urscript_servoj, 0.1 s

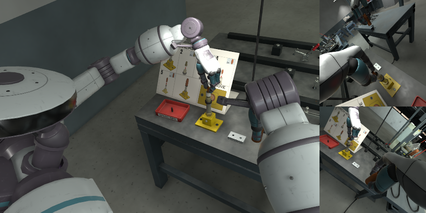R joints 118 65 -60 124 -100 80 -148, 664 -224 300, 0 0 -100, 90 44 0, 19, tips 22 38 153, 30 81 155, 6 75 155. L joints 111 37 -58 86 103 -86 -47, 792 109 219, 0 0 -100, 6 100 0, 5, tips 20 -41 153, 24 -76 155, 9 -56 79. Torso joints 270. Camera 199 -498 849, 38 67 -64, 80 -59 -14
servoj([2.0600, 1.1307, -1.0388, 2.1651, -1.7490, 1.3880, -2.5815]) # right
rq_move(214) # right
set_thumb([0.022, 0.038, 0.153]) # right
set_index([0.030, 0.081, 0.155]) # right
set_middle([0.006, 0.075, 0.155]) # right
servoj([1.9410, 0.6540, -1.0076, 1.5018, 1.8058, -1.5040, -0.8131]) # left
rq_move(245) # left
set_thumb([0.020, -0.041, 0.153]) # left
set_index([0.024, -0.076, 0.155]) # left
set_middle([0.009, -0.056, 0.079]) # left
set_torso([0.270])

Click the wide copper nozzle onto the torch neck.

servoj([2.0608, 1.1309, -1.0382, 2.1661, -1.7485, 1.3888, -2.5808]) # right
rq_move(246) # right
set_thumb([0.023, 0.049, 0.150]) # right
set_index([0.029, 0.071, 0.152]) # right
set_middle([0.006, 0.073, 0.154]) # right
servoj([1.9280, 0.7208, -1.0172, 1.6256, 1.6731, -1.3637, -0.4865]) # left
rq_move(243) # left
set_thumb([0.021, -0.040, 0.153]) # left
set_index([0.024, -0.075, 0.155]) # left
set_middle([0.009, -0.054, 0.088]) # left
